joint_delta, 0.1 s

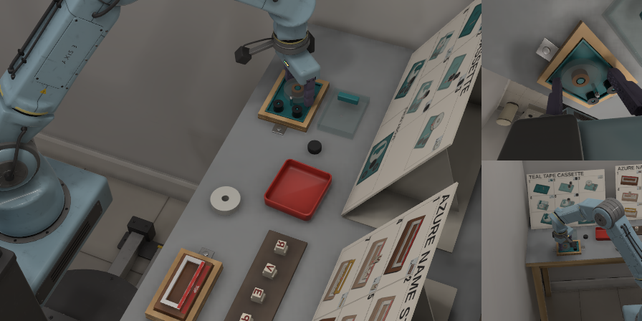R joints 43 36 -3 91 -15 62 -24, 451 -389 29, 1 0 -100, -64 -77 0, 63. Torso joints 416. Camera -553 -801 1146, 55 29 -78, 41 -91 -6

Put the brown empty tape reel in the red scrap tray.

R499498500504502492503480
